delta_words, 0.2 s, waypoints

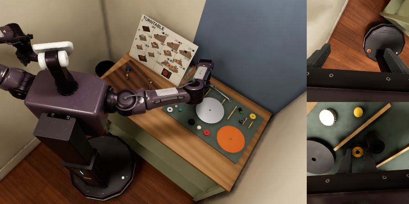R 358 1269 751, 0 100 0, 95 0 30, 20. L -610 1102 799, 0 100 0, 99 0 -15, 110. Base. Camera 1293, 5 88 47, 100 -6 0

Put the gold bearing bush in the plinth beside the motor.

R up 23 close 9 L right 0 tipaway 0 B500500500
